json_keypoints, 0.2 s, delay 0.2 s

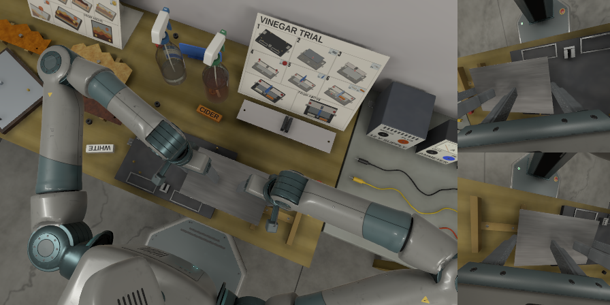R 382 -147 72, 0 23 -97, 0 97 23, 91. L 382 29 72, 0 -24 -97, 0 97 -24, 91. Base. Camera 236 -123 974, 25 11 -96, 38 -92 0
{"right": {"points": [382.1, -175.0, 188.3, 381.9, -201.1, 58.6, 382.0, -93.1, 84.5]}, "left": {"points": [381.4, 57.7, 188.2, 381.7, 82.5, 58.4, 381.4, -25.3, 85.3]}, "base": [0.0, 0.0, 0.000]}

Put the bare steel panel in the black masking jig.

{"right": {"points": [391.9, -76.3, 188.7, 391.8, -98.4, 58.5, 391.7, 7.8, 86.9]}, "left": {"points": [391.5, 152.0, 188.5, 392.1, 174.4, 58.4, 391.7, 68.1, 86.7]}, "base": [0.1, 0.2, 0.000]}
